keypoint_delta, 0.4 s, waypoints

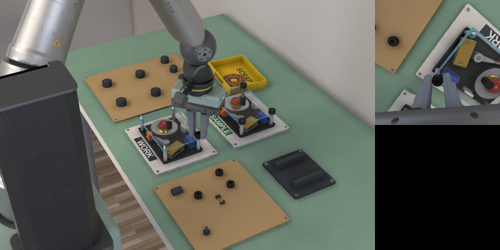R 12 794 1029, 0 100 0, -93 0 36, 17. Base. Camera 1657, -1 60 80, 100 2 0

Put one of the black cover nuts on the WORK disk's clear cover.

R500502500472500485528500515
